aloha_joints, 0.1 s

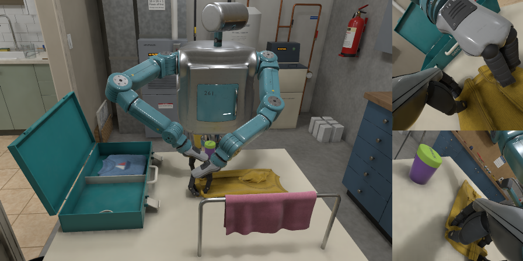R joints 90 43 -119 106 88 -22 -28, 419 -111 819, 8 0 -100, 11 99 1, 12, tips 15 32 125, 21 58 126, 4 60 125. L joints 71 -4 -83 48 87 -47 -44, 527 -114 819, 7 0 -100, -9 100 -1, 16, tips 15 -31 125, 21 -62 125, 4 -62 125. Torso joints 309. Base. Camera 1320 -206 1477, -89 8 -45, 8 100 1
[1.237, -0.073, -1.446, 0.829, 1.514, -0.815, -0.774, 0.17, 0.015, -0.031, 0.125, 0.021, -0.062, 0.125, 0.004, -0.062, 0.125, 1.567, 0.747, -2.083, 1.849, 1.534, -0.386, -0.481, 0.12, 0.015, 0.032, 0.125, 0.021, 0.058, 0.126, 0.004, 0.060, 0.125, 0.309, 0.000, 0.000, 0.000]

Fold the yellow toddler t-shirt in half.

[1.234, -0.066, -1.446, 0.832, 1.513, -0.817, -0.778, 0.07, 0.015, -0.036, 0.125, 0.021, -0.057, 0.125, 0.004, -0.057, 0.125, 1.564, 0.736, -2.086, 1.844, 1.520, -0.388, -0.462, 0.00, 0.015, 0.039, 0.124, 0.021, 0.051, 0.126, 0.004, 0.055, 0.125, 0.309, 0.000, 0.000, 0.000]
